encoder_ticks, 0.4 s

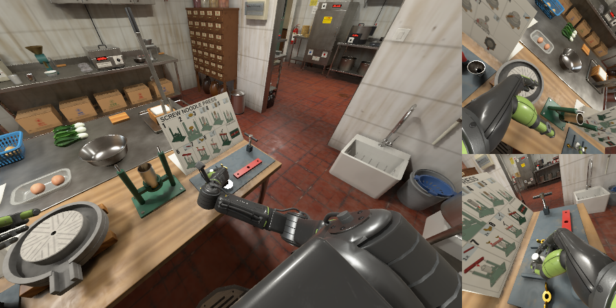R joints 19 21 -40 102 -32 -88 142, 546 -223 50, 81 7 -59, 7 -100 -1, 10, tips 15 28 124, 15 62 126, 7 43 74, -10 40 66, -22 40 59. L joints 20 55 1 129 59 -83 118, 470 259 269, 44 -77 -46, -57 -64 51, 96, tips 15 12 123, 21 -106 124, 4 -106 125, -13 -107 122, -28 -104 102. Torso joints 440. Base. Camera 93 -42 607, 62 -39 -68, -53 -85 0
2262,2288,1594,3207,1687,1046,3667,10,15,28,124,15,62,126,7,43,74,-10,40,66,-22,40,59,2281,2671,2054,3518,2723,1099,3389,96,15,12,123,21,-106,124,4,-106,125,-13,-107,122,-28,-104,102,440,0,0,2048

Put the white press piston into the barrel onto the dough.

2262,2288,1594,3206,1687,1047,3667,0,15,33,124,16,56,124,7,43,74,-10,40,66,-21,40,58,2281,2671,2054,3518,2723,1099,3389,96,15,12,123,21,-106,124,4,-106,125,-13,-107,122,-28,-104,102,440,0,0,2048
